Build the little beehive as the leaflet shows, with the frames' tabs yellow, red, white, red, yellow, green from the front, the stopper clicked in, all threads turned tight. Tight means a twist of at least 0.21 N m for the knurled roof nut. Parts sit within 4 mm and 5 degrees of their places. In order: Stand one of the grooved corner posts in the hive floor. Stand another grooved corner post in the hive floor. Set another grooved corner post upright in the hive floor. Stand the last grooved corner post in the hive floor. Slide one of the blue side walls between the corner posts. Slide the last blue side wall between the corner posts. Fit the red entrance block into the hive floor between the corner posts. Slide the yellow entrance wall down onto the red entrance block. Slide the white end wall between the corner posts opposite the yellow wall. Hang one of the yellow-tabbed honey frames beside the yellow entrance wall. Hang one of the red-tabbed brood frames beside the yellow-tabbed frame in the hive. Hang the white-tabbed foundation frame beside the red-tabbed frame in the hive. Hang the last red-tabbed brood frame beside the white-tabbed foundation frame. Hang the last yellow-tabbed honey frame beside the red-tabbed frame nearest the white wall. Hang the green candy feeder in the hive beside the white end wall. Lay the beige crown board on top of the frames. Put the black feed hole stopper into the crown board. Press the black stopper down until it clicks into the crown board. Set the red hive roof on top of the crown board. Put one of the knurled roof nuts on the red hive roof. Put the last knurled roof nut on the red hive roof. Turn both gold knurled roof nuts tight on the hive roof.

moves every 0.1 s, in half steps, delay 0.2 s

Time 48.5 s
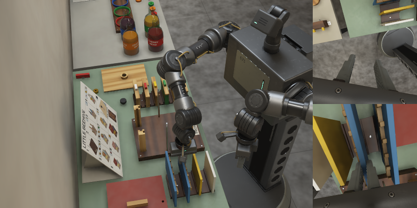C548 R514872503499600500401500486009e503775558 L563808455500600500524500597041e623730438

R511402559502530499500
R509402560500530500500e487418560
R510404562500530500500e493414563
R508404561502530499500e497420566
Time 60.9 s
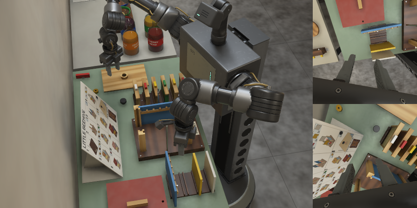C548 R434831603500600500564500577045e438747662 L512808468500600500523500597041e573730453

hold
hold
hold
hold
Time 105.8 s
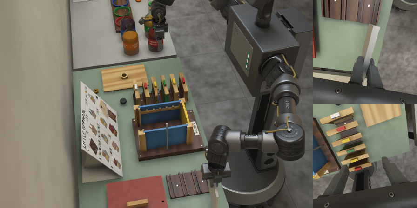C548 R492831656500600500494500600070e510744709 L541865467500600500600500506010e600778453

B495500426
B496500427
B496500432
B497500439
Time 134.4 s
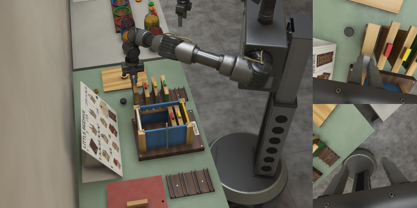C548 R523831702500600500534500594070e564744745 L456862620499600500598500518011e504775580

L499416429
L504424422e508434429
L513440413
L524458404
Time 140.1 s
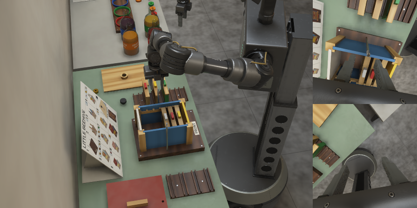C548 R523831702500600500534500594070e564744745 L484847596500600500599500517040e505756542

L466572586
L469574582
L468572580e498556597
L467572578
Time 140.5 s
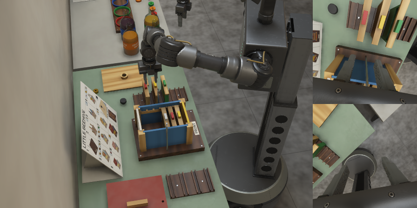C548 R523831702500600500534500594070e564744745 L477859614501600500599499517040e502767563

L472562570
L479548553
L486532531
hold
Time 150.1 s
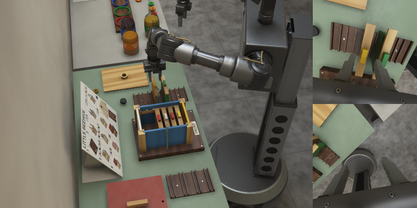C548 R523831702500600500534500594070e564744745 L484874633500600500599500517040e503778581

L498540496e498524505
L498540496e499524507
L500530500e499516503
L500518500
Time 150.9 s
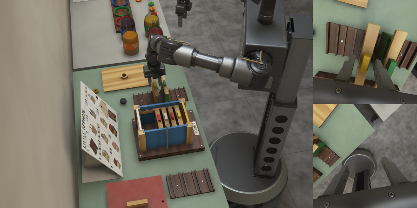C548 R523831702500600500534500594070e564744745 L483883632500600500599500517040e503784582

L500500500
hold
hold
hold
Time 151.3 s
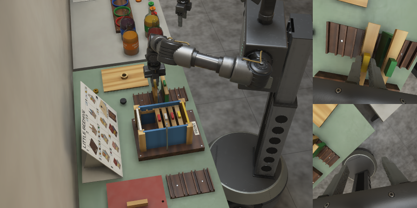C548 R523831702500600500534500594070e564744745 L483883632500600500599500517012e503784582

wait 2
L499478498
L497454495
L488430479
L481418465
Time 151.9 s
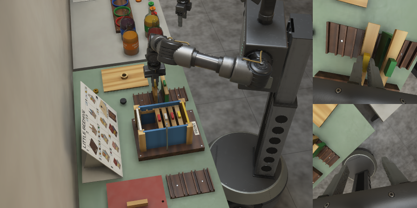C548 R523831702500600500534500594070e564744745 L483880632500600500599500517011e503781581

L474414451
L472416443
L471418436e505436442
L475420436e509438445
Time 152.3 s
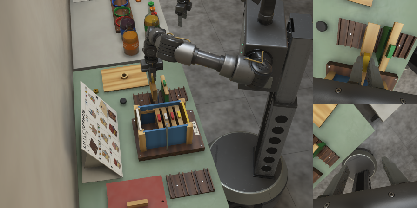C548 R523831702500600500534500594070e564744745 L479864624500600500599500517011e503769571

L479420435e512442443
L483424428e513448440
L485434418e514454433
L489448410e514462424
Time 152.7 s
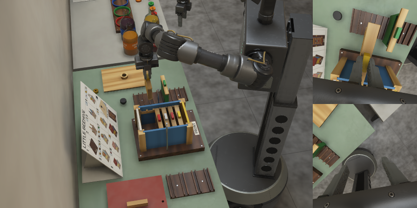C548 R523831702500600500534500594070e564744745 L474848611500600500599500517011e505757559

L496468402e514474415
L504484398e514484411
L513494395e518492404
L521496398e522494404
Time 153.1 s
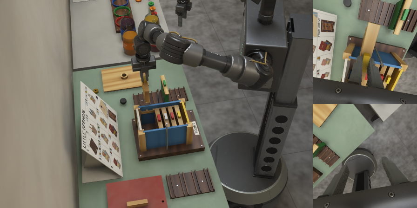C548 R523831702500600500534500594070e564744745 L472839592500600500599500517011e508751541

L530498403e526496407
L535500412e528498415
L528506435e523502438
L519508457
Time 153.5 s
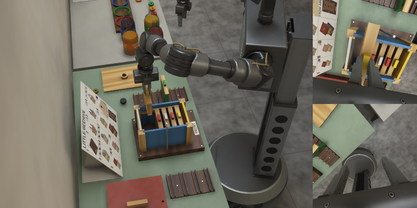C548 R523831702500600500534500594070e564744745 L476838574500600500599500517011e512750526

L511506481
L504502494
hold
hold
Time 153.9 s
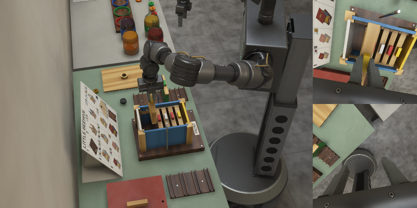C548 R523831702500600500534500594070e564744745 L481840564500600500599500517011e515751516

L499510498
L498524496498500501500
L499530498
L500530500
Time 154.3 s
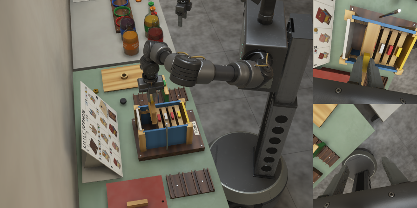C548 R523831702500600500534500594070e564744745 L480841563500600500599500517011e514753516

L500542500
L502558499
L500572500
L500578500e480546505
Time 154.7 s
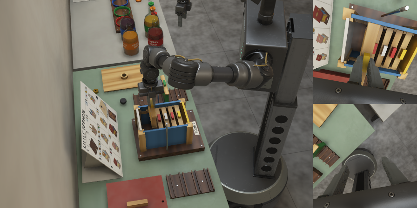C548 R523831702500600500534500594070e564744745 L480850563500600499599501517011e512758517

L500570500e485536505
L500552500
L503540501
L503534501e492534497
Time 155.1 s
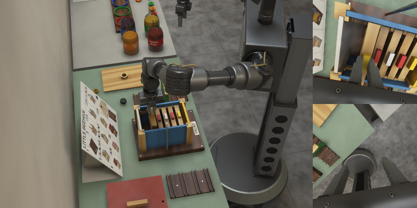C548 R523831702500600500534500594070e564744745 L480865563500600499599500517011e508767518

L500534500e492542493
L500530500
L500518500
hold
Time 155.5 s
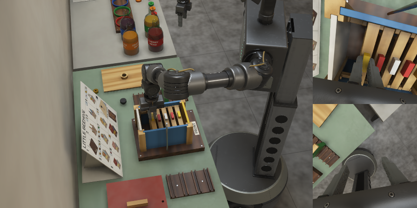C548 R523831702500600500534500594070e564744745 L480872563500600499599501517011e506774517

hold
hold
L500502500500500500515
hold
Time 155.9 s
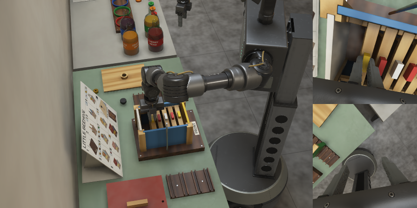C548 R523831702500600500534500594070e564744745 L480874563500600499599501517011e506774517

hold
hold
L500496500
L501476502
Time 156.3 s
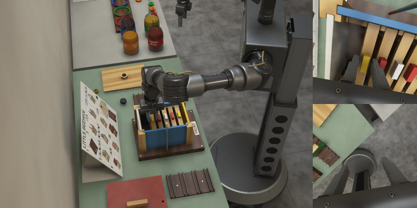C548 R523831702500600500534500594070e564744745 L480874563500600499599501517026e506775517

L504454507500500500514
L505434524
L511422546
L516420564
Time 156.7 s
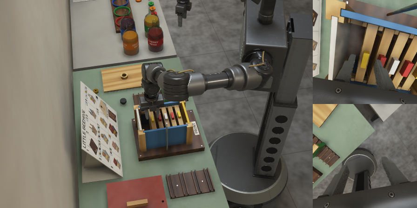C548 R523831702500600500534500594070e564744745 L481866565499600499599501517040e507770518

L519426575e498450555
L518434582e498452563
L519444589e496460569
L522464594e492476575
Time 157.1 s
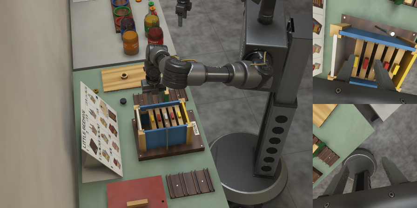C548 R523831702500600500534500594070e564744745 L484852578499600499599501517040e507762524

L522486599502500499500e489490583
L522512599
L522532599
L522552590
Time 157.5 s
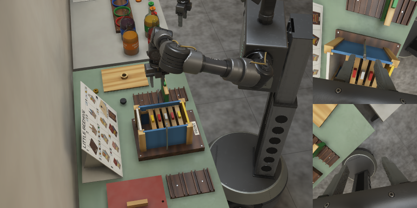C548 R523831702500600500534500594070e564744745 L488847600500600499599500517040e505757545

L521564583
L519568580
L518568578e497546580
L517566576
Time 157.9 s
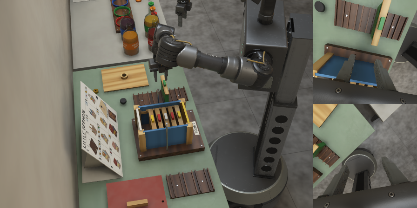C548 R523831702500600500534500594070e564744745 L492859618500600499599500517040e502766562

L517562572
L514550560
L509534542
L505516520
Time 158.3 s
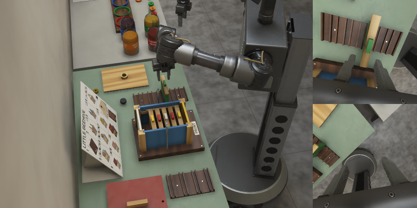C548 R523831702500600500534500594070e564744745 L495870631500600499599500517040e502774575

L503506505
hold
hold
hold
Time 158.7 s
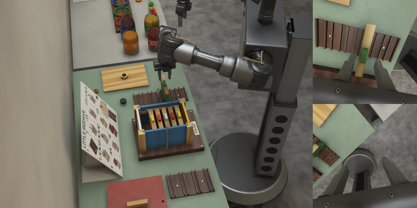C548 R523831702500600500534500594070e564744745 L496874635500600500599500517040e503778580

hold
L498518496
L497534495
L498542496500498500500
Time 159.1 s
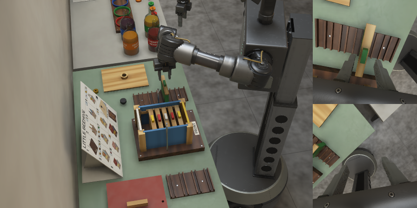C548 R523831702500600500534500594070e564744745 L496875635500600500599500517040e503779580

L499536498
L500524500
L500512500
hold
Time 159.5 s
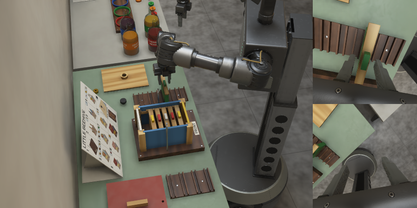C548 R523831702500600500534500594070e564744745 L496882634500600500598500518040e503784581

hold
L502500499502500499460
hold
L500500500500500500500
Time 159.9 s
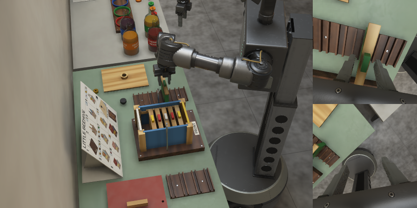C548 R523831702500600500534500594070e564744745 L496883634500600500598500518040e503785581

hold
hold
hold
hold
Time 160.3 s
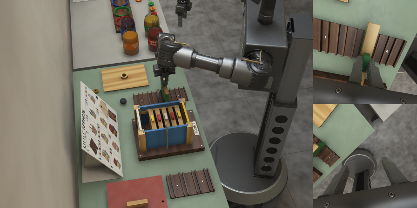C548 R523831702500600500534500594070e564744745 L496883634500600500598500518011e503785581

hold
L499476498
L493454495e502462495
L473432486e502448486
L455424475e501444475
L439424465e501446466
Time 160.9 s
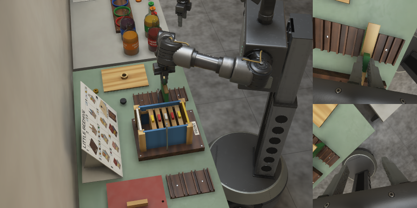C548 R523831702500600500534500594070e564744745 L495878634500600500598500517011e503781580

L432428457
L431430449
L437430448
L441430444
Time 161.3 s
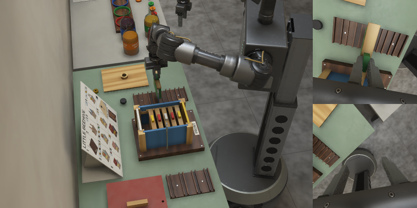C548 R523831702500600500534500594070e564744745 L484863628500600500598500518011e503770574

L445430438
L452432434
L458434427
L467452418e508464449
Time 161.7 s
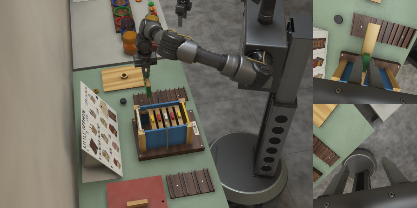C548 R523831702500600500534500594070e564744745 L470847614500600500598500518011e504760564

L475468408e508472434
L486486398e506482421
L497494394
L513500394
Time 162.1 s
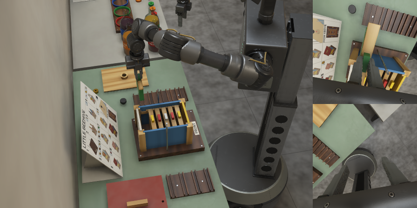C548 R523831702500600500534500594070e564744745 L464838597500600500598500517011e506754550

L522498396
L532498402
L536498409
L532504433500502500500e523496433
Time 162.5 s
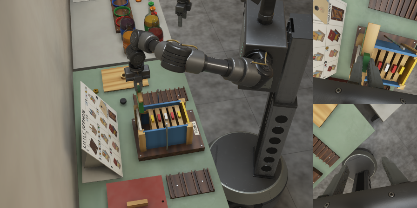C548 R523831702500600500534500594070e564744745 L467838575500600500598500518011e509753529

L522510458e516498459
L511508481
L504502494
L500498500
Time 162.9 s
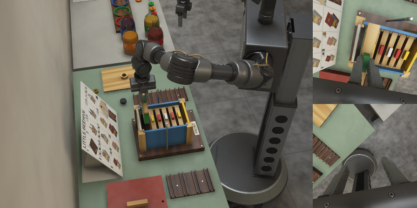C548 R523831702500600500534500594070e564744745 L472839563499600501599500517011e513752520

hold
L500502500
L499512498
L499524498
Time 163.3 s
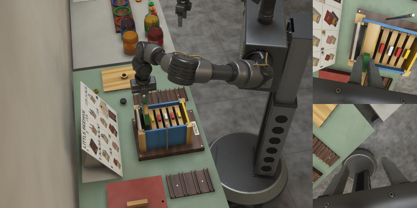C548 R523831702500600500534500594070e564744745 L472840562500600500599500517011e513753519

L499528498497498499500
L500530500
L500542500500500500500
L502558499
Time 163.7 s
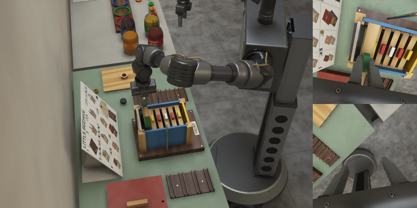C548 R523831702500600500534500594070e564744745 L472845562500600499598500518011e511756519

L502572499
L500578500
L500568500
L500554500e489546496
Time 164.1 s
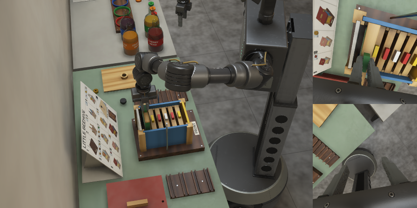C548 R523831702500600500534500594070e564744745 L472855562500600500599500517011e509762519

L503540501
L502536499
L500532500
L500532500
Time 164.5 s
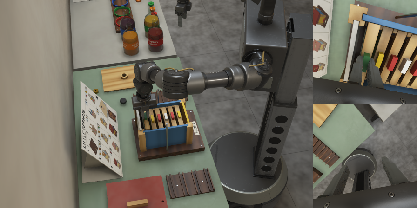C548 R523831702500600500534500594070e564744745 L472868562500600500599500517011e506772519

hold
L501506502
hold
L502502499
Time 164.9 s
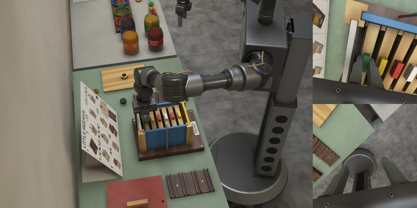C548 R523831702500600500534500594070e564744745 L472874562500600500599500517011e505776519

L502502499500500500515
hold
hold
hold
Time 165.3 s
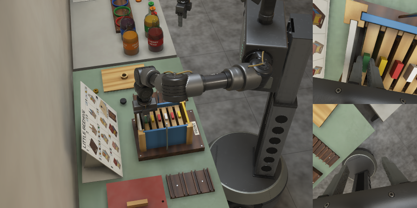C548 R523831702500600500534500594070e564744745 L472874562499600500599501517011e505776519

L499496498
L499474498
L497450499500504500524
L493430499500516500500
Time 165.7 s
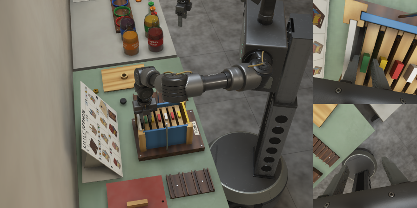C548 R523831702500600500534500594070e564744745 L472873562500600500599500517026e506775519

L488422495500528500500
L483428493500534500500
L480442492499538498500e510456511
L480450492499540498500e509458513
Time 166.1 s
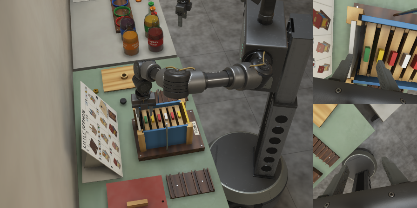C548 R523831702500600500534500594070e564744745 L471861561499600500600501507050e508768518

L480450492500540500500
L480450492500540500500
L480450490500540500500
L480450490500540500500
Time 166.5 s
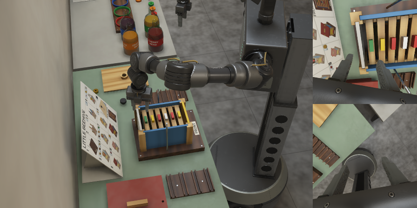C548 R523831702500600500534500594070e564744745 L466849559500600500597500476050e510758521

L480452492500538500500
L480452492500538500500
L481452494500538500500
L486462494500530500500
